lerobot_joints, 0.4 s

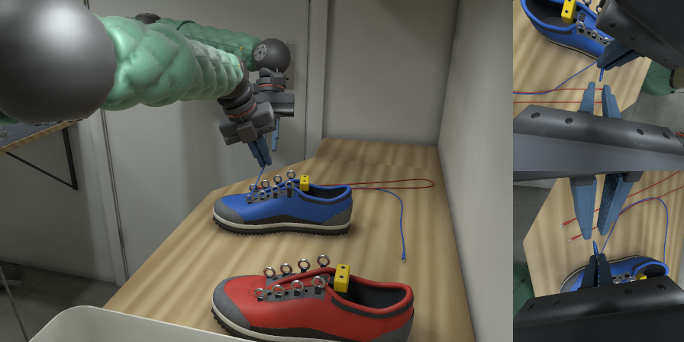R joints 101 4 -103 95 79 -64 1, 735 295 113, 32 23 -92, 94 2 34, 4. L joints 97 67 -98 107 -66 69 -53, 737 350 127, 2 -47 -88, -100 -5 0, 14. Torso joints 552. Base. Camera 862 -610 467, -15 91 -38, 99 15 -1
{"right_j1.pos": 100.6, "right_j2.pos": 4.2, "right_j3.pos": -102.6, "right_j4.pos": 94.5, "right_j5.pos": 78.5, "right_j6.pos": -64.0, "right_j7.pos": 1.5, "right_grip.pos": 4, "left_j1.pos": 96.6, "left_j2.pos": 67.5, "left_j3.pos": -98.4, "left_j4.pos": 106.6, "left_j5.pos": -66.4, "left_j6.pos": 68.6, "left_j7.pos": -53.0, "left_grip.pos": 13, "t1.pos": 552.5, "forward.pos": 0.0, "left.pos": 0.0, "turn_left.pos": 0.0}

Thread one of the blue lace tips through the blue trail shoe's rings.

{"right_j1.pos": 100.3, "right_j2.pos": 4.1, "right_j3.pos": -102.6, "right_j4.pos": 94.5, "right_j5.pos": 78.2, "right_j6.pos": -63.8, "right_j7.pos": 1.7, "right_grip.pos": 0, "left_j1.pos": 96.6, "left_j2.pos": 67.4, "left_j3.pos": -98.4, "left_j4.pos": 106.7, "left_j5.pos": -66.5, "left_j6.pos": 68.5, "left_j7.pos": -52.9, "left_grip.pos": 13, "t1.pos": 552.4, "forward.pos": 0.0, "left.pos": 0.0, "turn_left.pos": 0.0}
